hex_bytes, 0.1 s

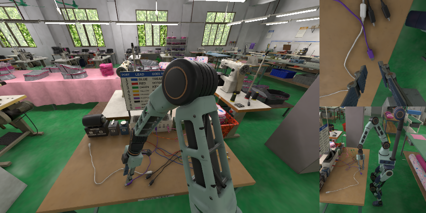R -178 633 293, -29 94 -18, 54 1 -84, 34. Base. Head -6 32. Camera 723, 0 53 85, 100 0 0

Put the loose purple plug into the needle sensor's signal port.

8557FE8977EA7F87E3C0E800800800800800
